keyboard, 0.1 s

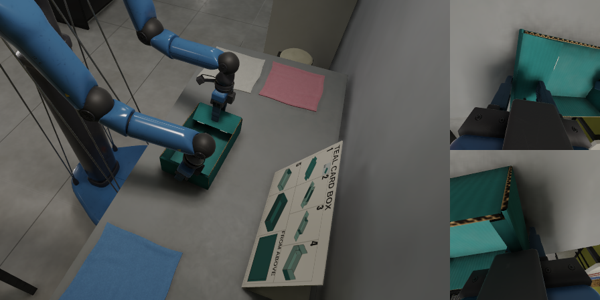R -96 911 565, -34 93 13, -39 -2 -92, 20. L 29 853 809, -10 99 -9, -40 -12 -91, 50. Base. Camera 934, 5 80 60, 100 -6 0

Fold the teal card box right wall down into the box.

L> a1 f3 i2
